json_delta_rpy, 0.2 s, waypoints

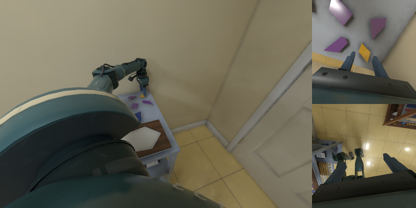R 319 -266 296, 0 0 -100, 0 -100 0, 110. L 432 662 46, 0 0 -100, 19 98 0, 51. Base. Head 52 40. Camera 81 66 502, 48 60 -64, 78 -62 0

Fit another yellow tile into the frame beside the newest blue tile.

{"right": {"position": {"x": 0.9, "y": 0.2, "z": -0.4}}, "left": {"position": {"x": 0.8, "y": -0.1, "z": -0.7}}, "base": {"forward": -0.6, "left": -0.2, "turn_left": 0.0}}
